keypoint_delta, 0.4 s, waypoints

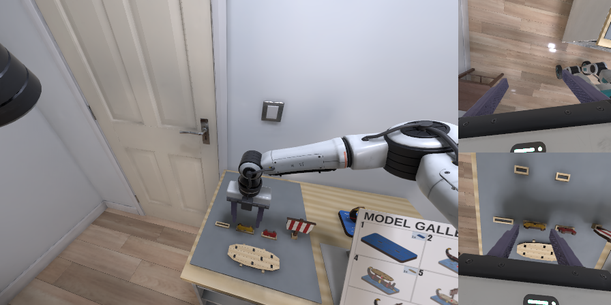R 61 514 314, 0 100 0, 97 0 -24, 72. L -527 224 114, 0 100 0, 99 0 11, 128. Base. Camera 592, 0 57 82, 100 0 0

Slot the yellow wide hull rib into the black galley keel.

R501539499499500500500501502 L500500500 B500500500
